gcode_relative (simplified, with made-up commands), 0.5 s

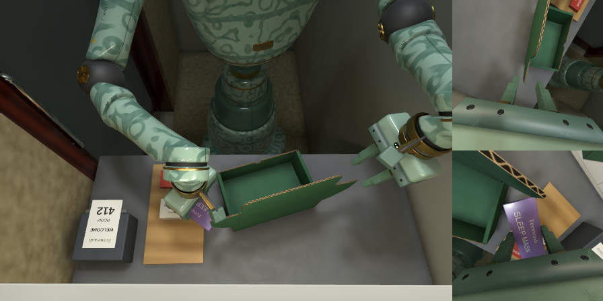R 520 -288 955, 6 -8 -100, 61 -78 10, 54. L 584 51 1090, -4 -27 -96, -100 -1 5, 35. Base. Camera 708 -246 1597, -43 9 -90, 26 96 -2

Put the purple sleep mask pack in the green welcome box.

T1 G91 G1 X-5.9 Y99.8 Z0.9 A0.1 B-0.2 C-28.6 S51.6
